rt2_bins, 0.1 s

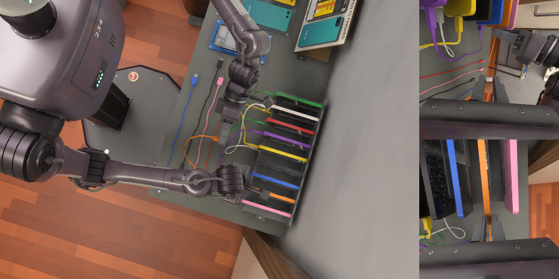R 513 -151 105, 22 1 -98, 1 -100 0, 11. L 421 -39 161, 1 -82 -58, 1 -58 82, 16. Base. Camera 428 -171 1334, -4 10 -99, 95 31 0

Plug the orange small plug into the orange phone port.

0 128 128 128 128 128 128 216 128 128 128 128 128 128 255 128 128 128
